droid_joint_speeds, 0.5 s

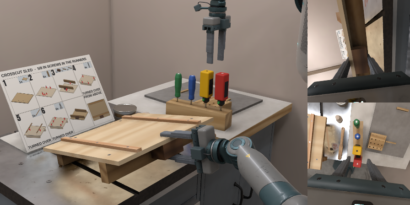R joints 61 95 -66 128 -90 85 63, 364 -511 278, -2 1 -100, -50 -86 0, 66. L joints 1 24 -59 118 -46 -38 151, 477 -36 108, 85 -49 -21, -18 11 -98, 60. Torso joints 909. Base. Camera 310 1064 624, 18 -93 -32, -98 -19 1

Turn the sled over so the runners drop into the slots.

[0.00, 0.00, 0.00, -0.01, 0.00, 0.00, 0.00, 0.49, 0.85, -0.34, 0.01, 0.36, 1.42, -1.51, -0.65, 0.85, -0.001, -0.001, 0.000, 0.000]
